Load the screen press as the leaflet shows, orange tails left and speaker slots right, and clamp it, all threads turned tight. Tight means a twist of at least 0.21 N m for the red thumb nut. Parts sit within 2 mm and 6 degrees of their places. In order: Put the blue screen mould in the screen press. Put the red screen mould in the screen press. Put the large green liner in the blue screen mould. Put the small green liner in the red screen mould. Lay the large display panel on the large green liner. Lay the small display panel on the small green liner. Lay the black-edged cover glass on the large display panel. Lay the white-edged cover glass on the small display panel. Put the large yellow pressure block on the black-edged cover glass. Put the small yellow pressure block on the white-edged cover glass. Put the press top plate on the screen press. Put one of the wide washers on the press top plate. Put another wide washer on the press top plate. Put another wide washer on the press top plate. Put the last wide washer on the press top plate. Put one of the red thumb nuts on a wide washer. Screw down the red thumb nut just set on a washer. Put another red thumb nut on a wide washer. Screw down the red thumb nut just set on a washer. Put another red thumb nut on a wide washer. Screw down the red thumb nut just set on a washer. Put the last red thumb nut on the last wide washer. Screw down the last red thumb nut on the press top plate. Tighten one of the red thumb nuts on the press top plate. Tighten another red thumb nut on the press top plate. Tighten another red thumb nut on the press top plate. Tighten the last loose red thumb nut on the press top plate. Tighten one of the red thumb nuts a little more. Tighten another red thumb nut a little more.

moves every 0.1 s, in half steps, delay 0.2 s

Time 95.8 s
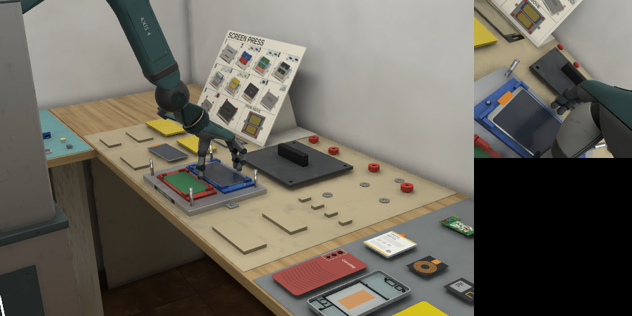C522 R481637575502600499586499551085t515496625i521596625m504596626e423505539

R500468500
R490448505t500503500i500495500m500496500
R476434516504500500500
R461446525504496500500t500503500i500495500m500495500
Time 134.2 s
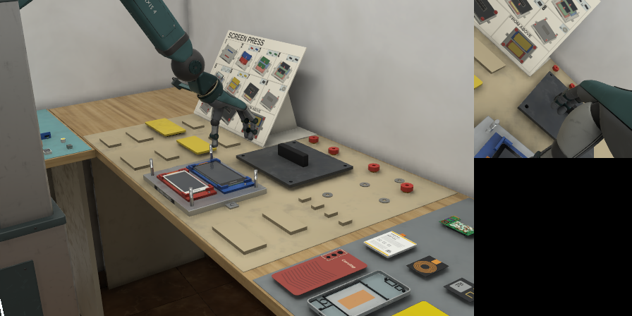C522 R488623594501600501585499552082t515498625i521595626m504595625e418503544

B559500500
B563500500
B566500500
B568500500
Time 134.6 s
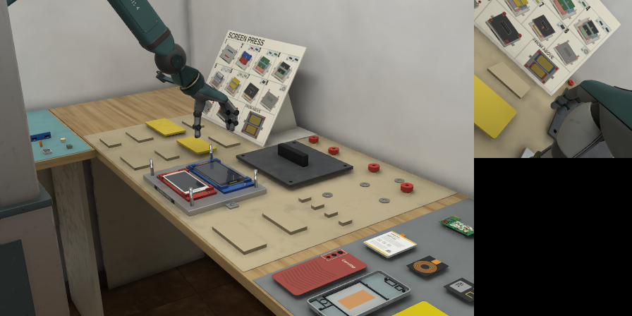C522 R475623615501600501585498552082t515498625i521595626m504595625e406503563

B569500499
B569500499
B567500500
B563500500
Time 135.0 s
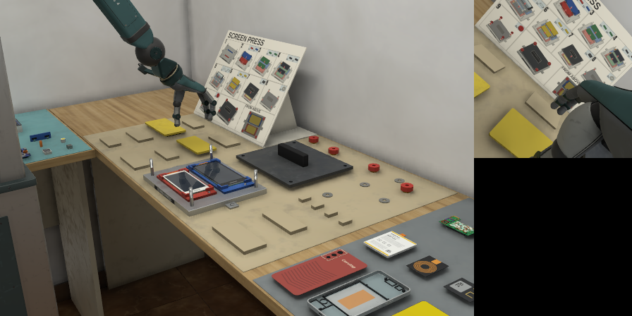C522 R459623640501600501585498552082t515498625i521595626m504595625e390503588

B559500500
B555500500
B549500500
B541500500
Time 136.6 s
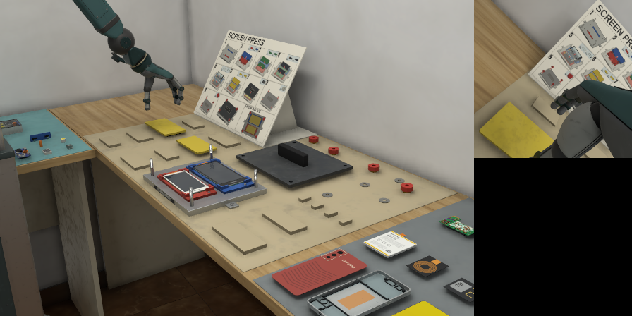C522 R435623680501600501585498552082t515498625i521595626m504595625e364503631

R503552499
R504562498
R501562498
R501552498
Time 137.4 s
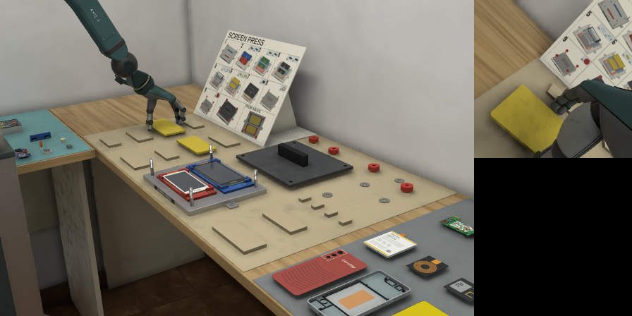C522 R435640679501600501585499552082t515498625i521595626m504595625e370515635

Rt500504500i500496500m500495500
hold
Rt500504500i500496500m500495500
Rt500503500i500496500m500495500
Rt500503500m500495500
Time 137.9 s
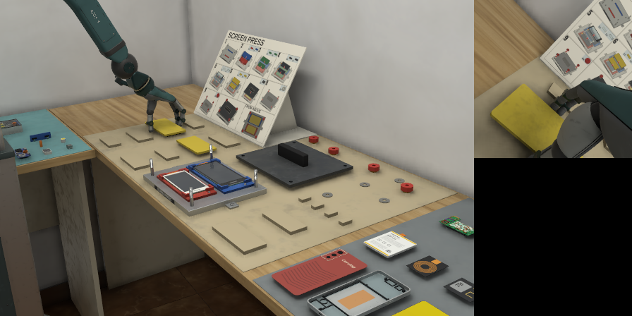C522 R435641679501600501585499552076t515501625i521592626m504591625e370515635

Rt500503500i500496500m500499500
Rt500499500i500496500m500501500
Ri500501500m500499500
Rt500504500i500499500m500498500
Rt500509500i500497500m500496500
Ri500496500
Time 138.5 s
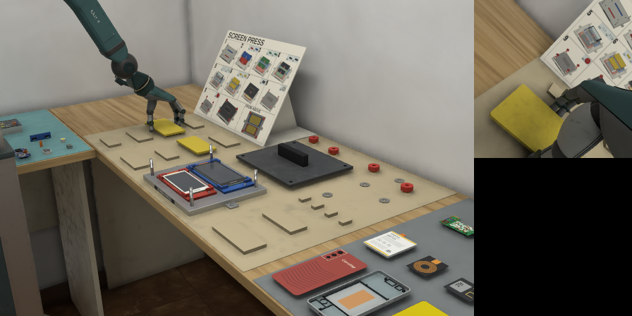C522 R435641679501600501585499552070t515504625i521588626m504588625e370515635

Ri500495500m500496500
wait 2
R500484500t500508500
R498466499
R498444499
R493430496
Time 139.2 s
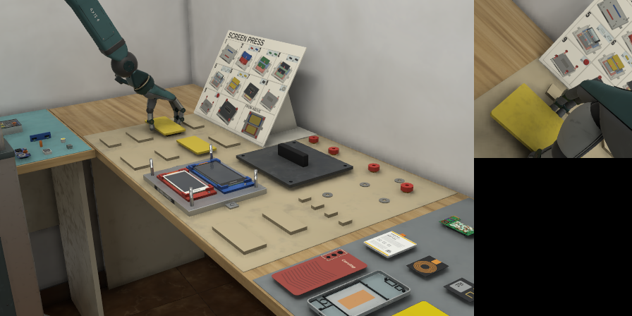C522 R436638679501600501585498552068t515504624i521587625m504588625e370514635

R474436486
R451452474
R445474470
R451490474
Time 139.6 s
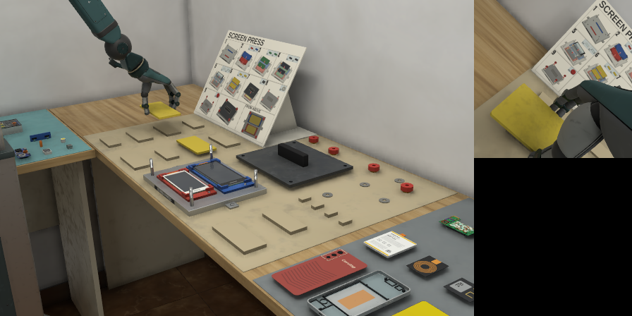C522 R431625677502600501585498552068t515504624i521587625m504588625e364504632

R463500479
R475500487
R485500493
hold
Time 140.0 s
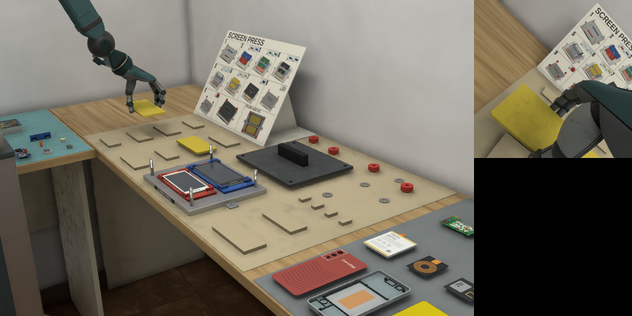C522 R422623672502600501585498552068t515504624i521587625m504588625e359496629

R500500500
hold
hold
B495500500
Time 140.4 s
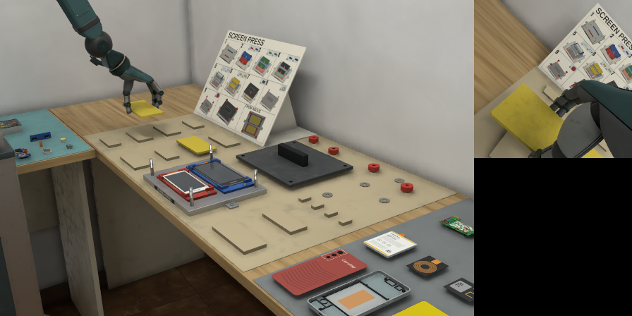C522 R421623671501600501585498552068t515504624i521587625m504588625e359496628

B487500500
B478500500
B469500500
B460500500
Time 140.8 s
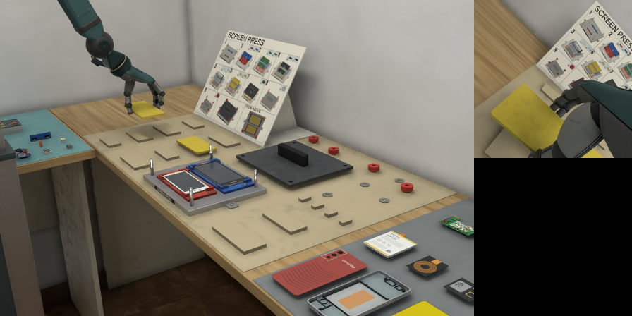C522 R423623668501600501585499552068t515504624i521587625m504588625e360496626

B453500500
B447500500
B441500500
B436500500
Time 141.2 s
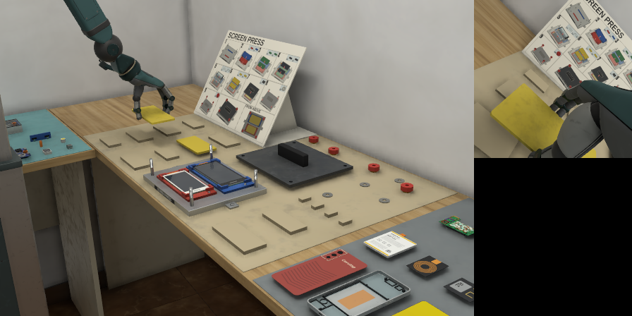C522 R432623653501600501585499552068t515504624i521587625m504588625e369496612

B433500500
B432500500
B431500500
B431500499
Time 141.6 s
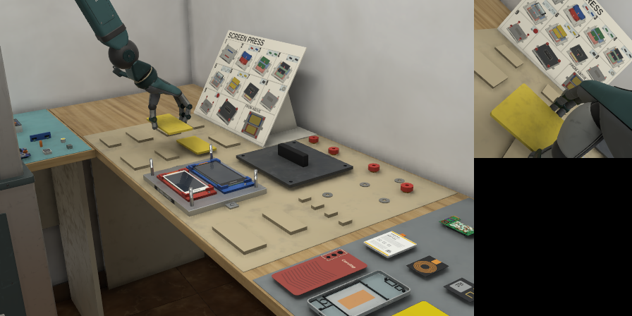C522 R447623629501600501585498552068t515504624i521587625m504588625e383496589

B434500499
B437500500
B442500500
B447500500
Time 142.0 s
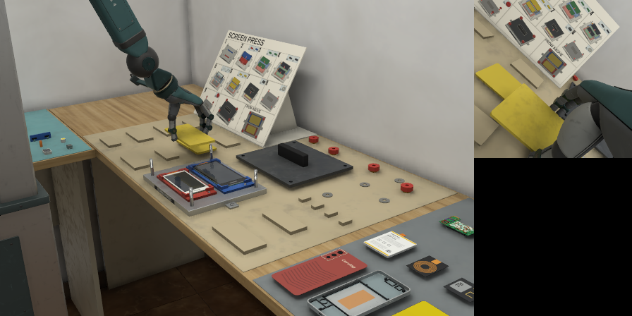C522 R463623603501600501585498552068t515504624i521587625m504588625e399496564

B454500500
B461500500
B470500500
B478500500
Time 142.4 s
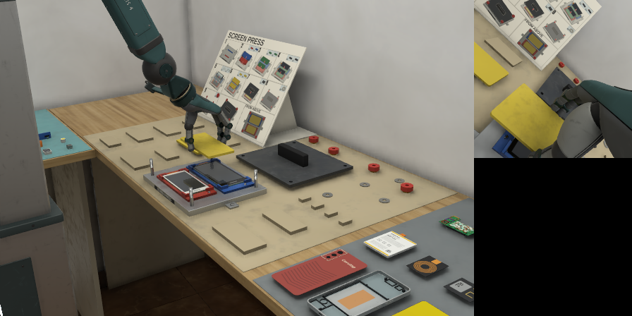C522 R475623585501600501585498552068t515504624i521587625m504588625e411496544

B488500500
hold
hold
hold
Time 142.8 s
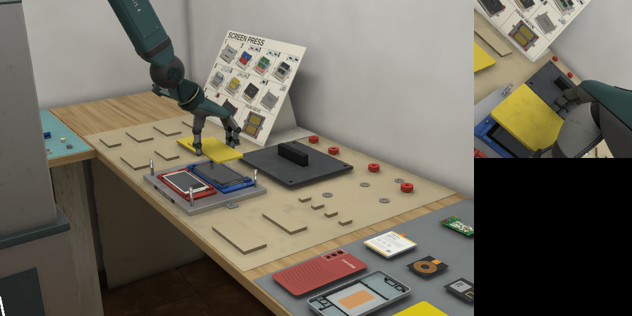C522 R479623578501600501585498552068t515504624i521587625m504588625e417496535

hold
R504514493498500499500
R506530490
R509538489497498498500
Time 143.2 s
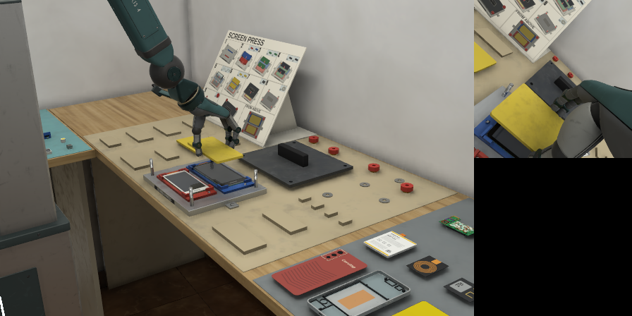C522 R479623578501600501585498552068t515504624i521587625m504588625e417496535

R509538489
R505534492498500499500
R503528495
R502522497
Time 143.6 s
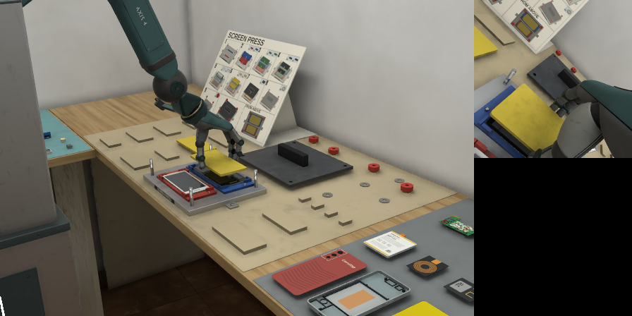C522 R480632576502600499585499553068t515504624i521587625m504588625e421501536

R501520498
R500510500
hold
hold
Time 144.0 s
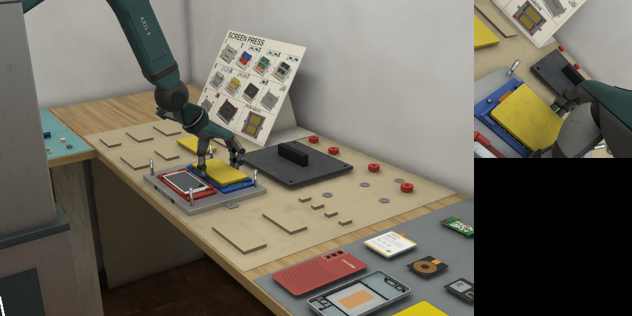C522 R481637575502600499585499553068t515504624i521587625m504588625e424505538

R500500500t500504500i500498500m500498500
Rt500499500i500499500m500499500
Rt500498500i500502500m500502500
Rt500496500i500505500m500505500
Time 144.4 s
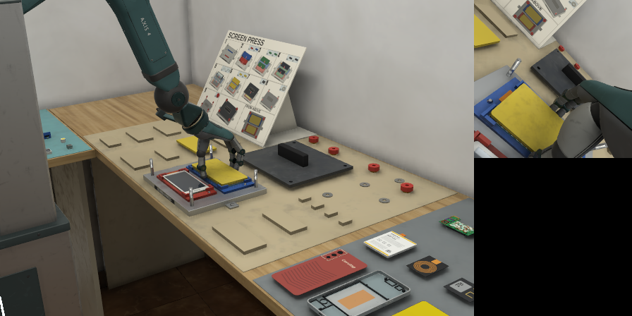C522 R481637575502600499585499553069t515504624i521588625m504588626e424505538

Rt500494500i500508500m500508500
Rt500496500i500506500
hold
hold
R500488500t500501500
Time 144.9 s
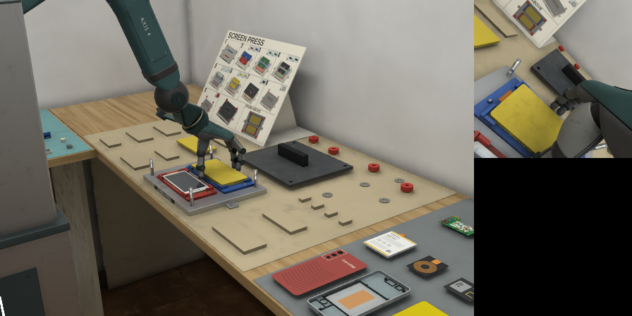C522 R481637575502600499585499553083t515497624i521595626m504595626e424505538

R500468500
R507448507502502501500t500506500i500496500m500495500
R521434520503504502500
R535446534i500496500
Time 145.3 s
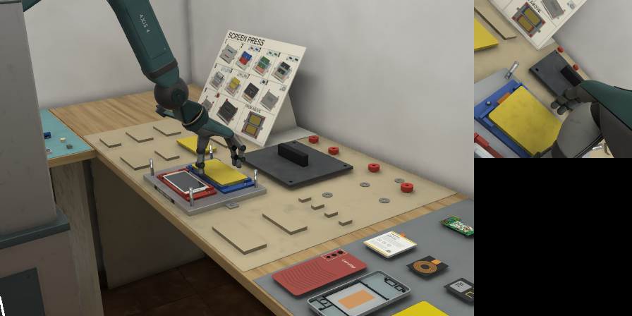C522 R481633575502600499585499553083t515498624i521595626m504596626e422503537

R545474545502500501500t500504500m500499500
R542494543500498500500t500501500m500499500
R532500532t500499500
R517500518
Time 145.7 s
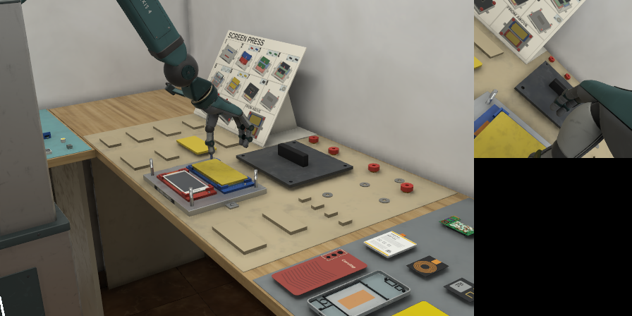C522 R488623582501600501586499552073t515504624i521591626m504591626e420500536

Rt500499500
hold
hold
B503500500
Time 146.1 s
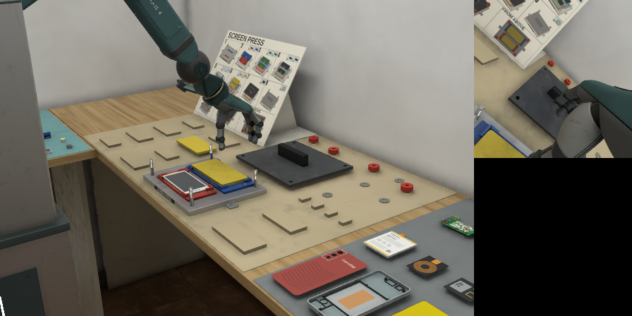C522 R492623586501600501585499552073t515503624i521591626m504590626e421503538

R500500500500500500500 B512500500
B525500500
B538500500
R498500503 B549500500
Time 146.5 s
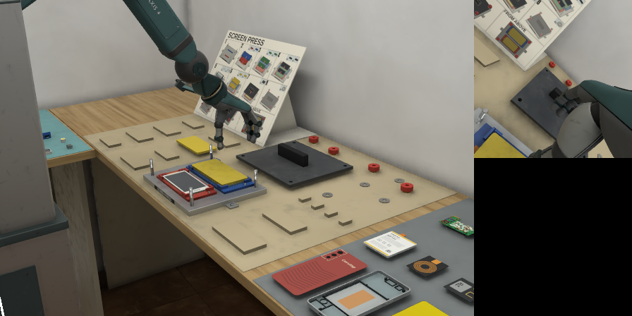C522 R491623589501600501585499552073t515503624i521591626m504590626e420503540

B557500500
B561500500
B561500500
B559500500
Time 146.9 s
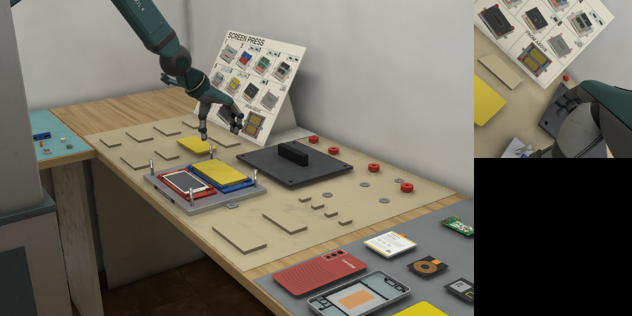C522 R479623608501600501585499552073t515503624i521591626m504590626e410503557

B554500500
B546500500
B535500500
B522500500
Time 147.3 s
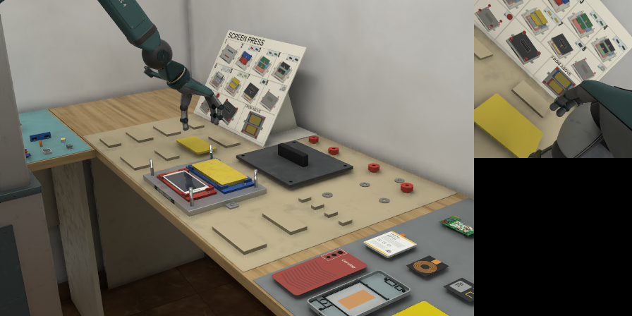C522 R466623629501600501585499552073t515503624i521591626m504590626e396503579

B509500500
hold
hold
R502526501 B500500500
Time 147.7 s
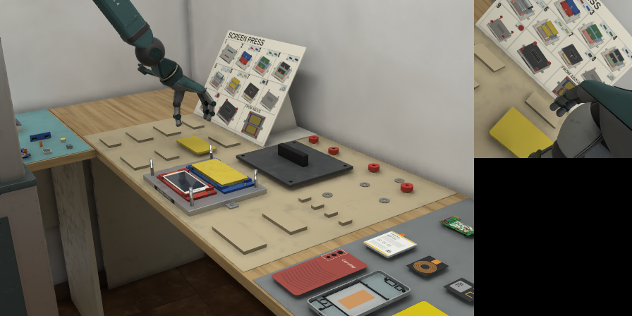C522 R462623636501600501585499552073t515503624i521591626m504590626e391503588

R502552501
R504562500
R503562499
R500552500
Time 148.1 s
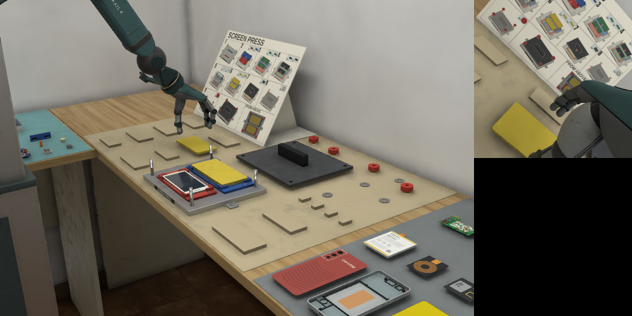C522 R462630636501600501585499552072t515503624i521591626m504590626e393507589

R500536500
R500518500
hold
R500500500
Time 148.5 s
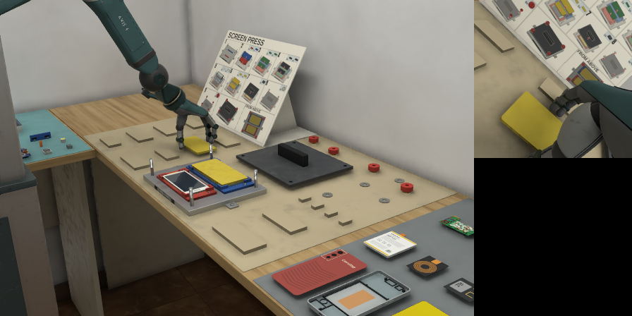C522 R462640636501600501585499552072t515503624i521591626m504590626e397515592

Rt500505500i500496500m500495500
hold
Rt500505500i500496500m500495500
Rt500505500i500496500m500495500
Rt500505500i500496500m500495500
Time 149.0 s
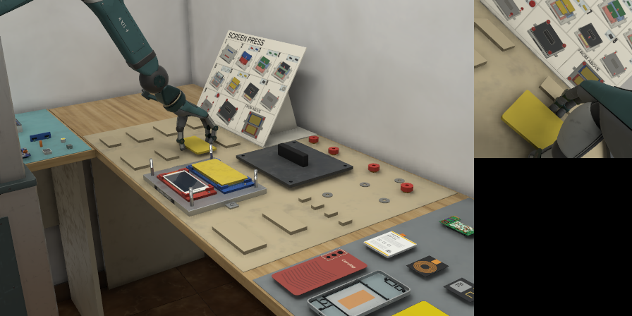C522 R462641636501600501585499552066t515507624i521588626m504587626e397515592

Rt500499500i500495500m500499500
Rt500499500i500495500
Rt500504500i500499500m500498499
Rt500510500i500498500m500497499
Rt500511500
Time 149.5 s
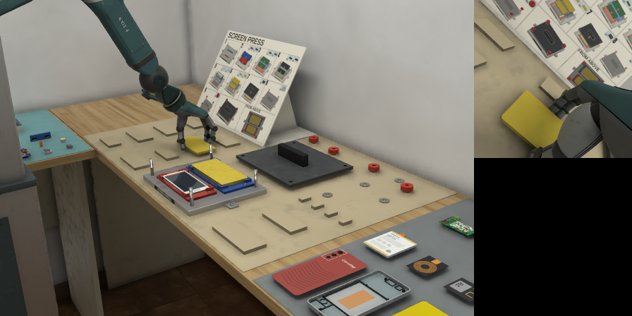C522 R462641636501600501585499552061t515508624i521583626m504584626e397515592

Ri500496500m500497500
Rm500496500
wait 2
R500484500
R500466500
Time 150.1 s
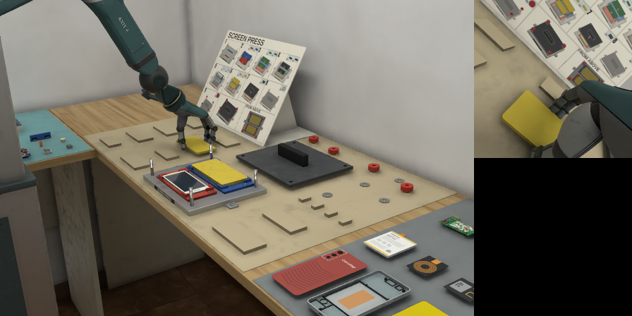C522 R462641636501600501585499552058t515510625i521583626m504583626e397515592

R498442499
R492428495
R470434481
R444454465
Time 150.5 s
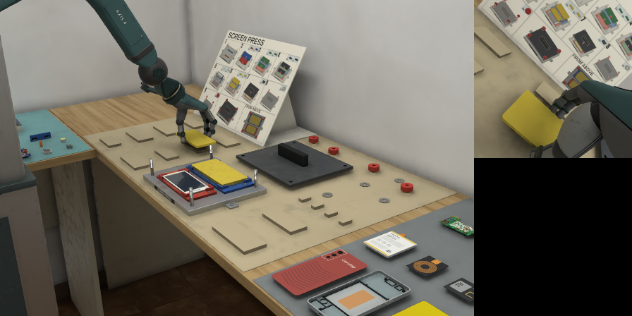C522 R462634636501600501585498552058t515510625i521583626m504583626e395510590

R427476454
R419494452
R418500451
R421500453
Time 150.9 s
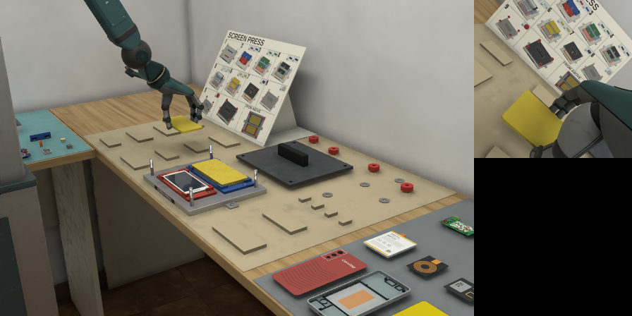C522 R452623629502600501585498552058t515510625i521583626m504583626e387497585

R432500457
R446502466
R461502476
R474500486
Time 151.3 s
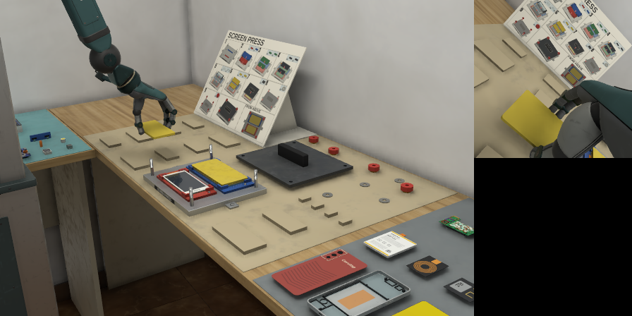C522 R435623619502600501585498552058t515510625i521583626m504583626e381490582

R487500494
hold
hold
B497500500
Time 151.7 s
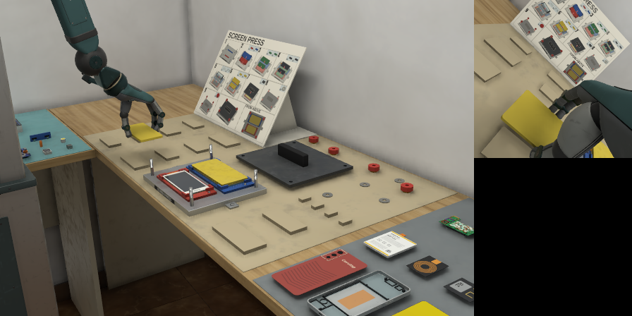C522 R429623616502600501585498552058t515510625i521583626m504583626e379488581

B488500500
B475500500
B462500500
B451500500
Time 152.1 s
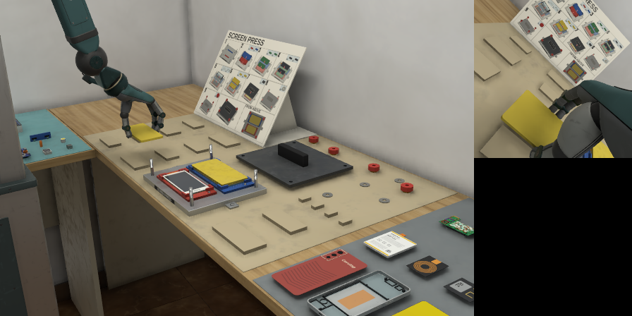C522 R429623614501600501585498553058t515510625i521583626m504583626e380488579

B444500500
B440500500
B439500500
B440500500
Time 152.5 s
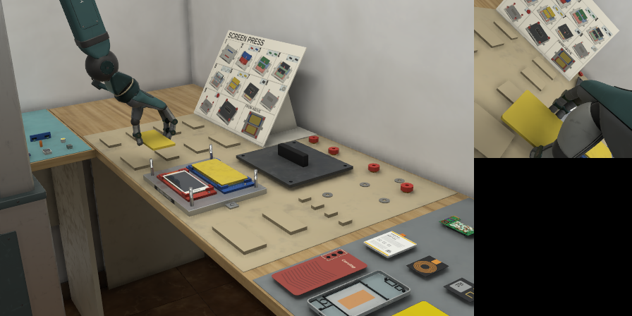C522 R440623597501600501585499552058t515510625i521583626m504583626e391488562

Rt501508499 B445500500
B453500500
B464500500
B477500500
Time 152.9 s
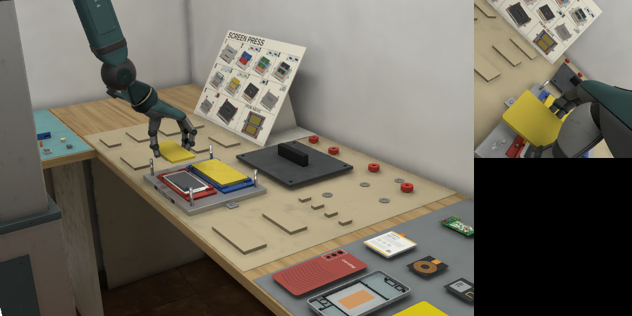C522 R454623575501600501585499552058t515510625i521583626m504583626e405488540

B490500500
hold
hold
R502516497498500499500 B500500500
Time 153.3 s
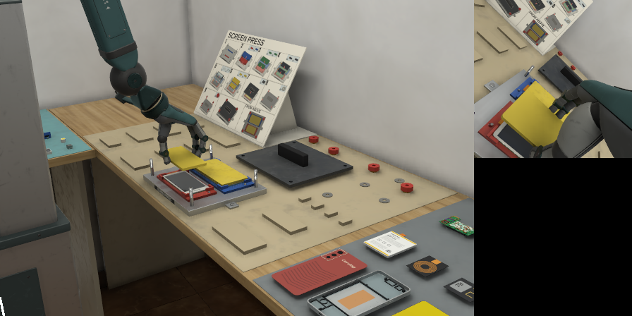C522 R460623565501600501585499552058t516510624i521583626m504583626e410488531

R506532490
R506538490498500499500
R505538492498498496500
R503534492
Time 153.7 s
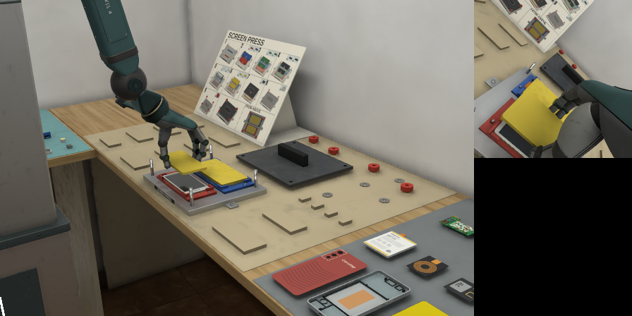C522 R460627565501600500585499553058t516510624i521583626m504583626e413491532

R502528494
R501522498
R500518500
R500510500
